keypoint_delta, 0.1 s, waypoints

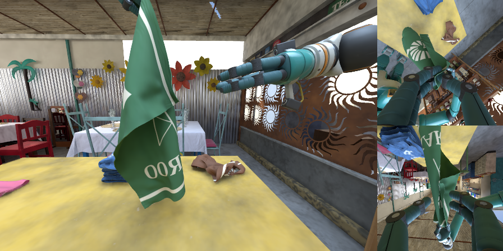R 76 -39 271, -97 24 10, -10 1 -99, 35, tips 0 -26 145, 12 26 147, -12 25 147. L -100 -203 297, 47 88 12, 58 -41 70, 0, tips 0 0 143, 12 -4 148, -12 -4 147. Base. Head 0 10. Camera 1100, 0 17 98, 100 0 0

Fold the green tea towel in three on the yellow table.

R462496490501501509498501500t500500501i500501499m500500501 L499500500503498503498502496t500480487i500521488m500521488 B500500500 E500503
